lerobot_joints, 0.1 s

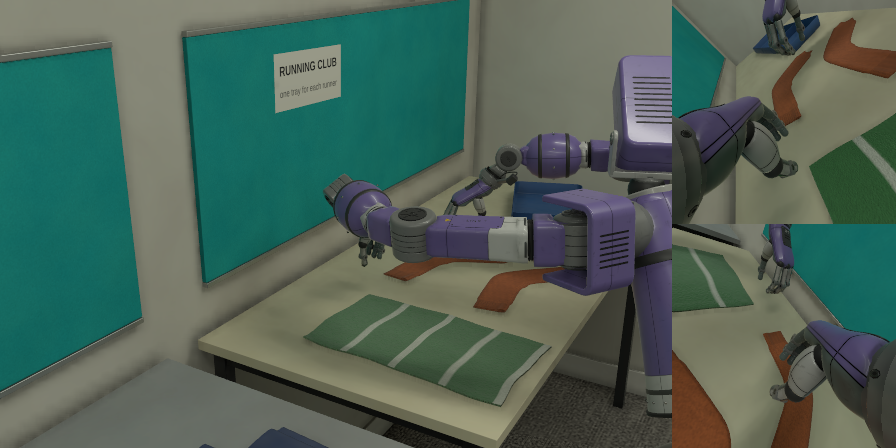R joints 129 12 -100 65 108 -49 -14, 624 79 130, 0 0 -100, 46 89 0, 44, tips 15 18 124, 21 76 125, 4 76 125, -12 77 122. L joints 115 54 -77 54 115 -75 -63, 615 362 105, 0 0 -100, -52 86 0, 43, tips 14 -18 124, 21 -76 125, 4 -77 125, -12 -77 122. Torso joints 346. Base. Camera -949 1133 823, 86 -37 -34, -40 -92 -2
{"right_j1.pos": 129.4, "right_j2.pos": 12.1, "right_j3.pos": -99.9, "right_j4.pos": 65.2, "right_j5.pos": 108.2, "right_j6.pos": -49.3, "right_j7.pos": -14.0, "right_grip.pos": 45, "right_thumb_x.pos": 14.9, "right_thumb_y.pos": 17.7, "right_thumb_z.pos": 124.3, "right_index_x.pos": 21.0, "right_index_y.pos": 76.1, "right_index_z.pos": 125.4, "right_middle_x.pos": 4.1, "right_middle_y.pos": 76.4, "right_middle_z.pos": 125.1, "right_ring_x.pos": -12.4, "right_ring_y.pos": 77.1, "right_ring_z.pos": 121.8, "left_j1.pos": 114.8, "left_j2.pos": 53.9, "left_j3.pos": -77.3, "left_j4.pos": 54.1, "left_j5.pos": 114.9, "left_j6.pos": -74.6, "left_j7.pos": -62.9, "left_grip.pos": 45, "left_thumb_x.pos": 14.4, "left_thumb_y.pos": -17.9, "left_thumb_z.pos": 124.4, "left_index_x.pos": 21.0, "left_index_y.pos": -76.0, "left_index_z.pos": 125.4, "left_middle_x.pos": 4.1, "left_middle_y.pos": -76.5, "left_middle_z.pos": 125.4, "left_ring_x.pos": -12.4, "left_ring_y.pos": -76.8, "left_ring_z.pos": 121.7, "t1.pos": 345.9, "forward.pos": 0.0, "left.pos": 0.0, "turn_left.pos": 0.0}

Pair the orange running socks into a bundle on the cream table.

{"right_j1.pos": 129.5, "right_j2.pos": 12.1, "right_j3.pos": -100.0, "right_j4.pos": 65.3, "right_j5.pos": 108.2, "right_j6.pos": -49.3, "right_j7.pos": -13.8, "right_grip.pos": 45, "right_thumb_x.pos": 15.0, "right_thumb_y.pos": 17.4, "right_thumb_z.pos": 124.3, "right_index_x.pos": 21.0, "right_index_y.pos": 76.2, "right_index_z.pos": 125.5, "right_middle_x.pos": 4.1, "right_middle_y.pos": 76.3, "right_middle_z.pos": 125.2, "right_ring_x.pos": -12.5, "right_ring_y.pos": 76.4, "right_ring_z.pos": 121.7, "left_j1.pos": 114.8, "left_j2.pos": 54.1, "left_j3.pos": -77.3, "left_j4.pos": 54.5, "left_j5.pos": 115.0, "left_j6.pos": -74.4, "left_j7.pos": -62.8, "left_grip.pos": 45, "left_thumb_x.pos": 14.5, "left_thumb_y.pos": -17.7, "left_thumb_z.pos": 124.5, "left_index_x.pos": 20.9, "left_index_y.pos": -76.3, "left_index_z.pos": 125.8, "left_middle_x.pos": 4.1, "left_middle_y.pos": -76.7, "left_middle_z.pos": 125.4, "left_ring_x.pos": -12.4, "left_ring_y.pos": -76.6, "left_ring_z.pos": 121.7, "t1.pos": 345.9, "forward.pos": 15.5, "left.pos": -25.5, "turn_left.pos": -2.7}
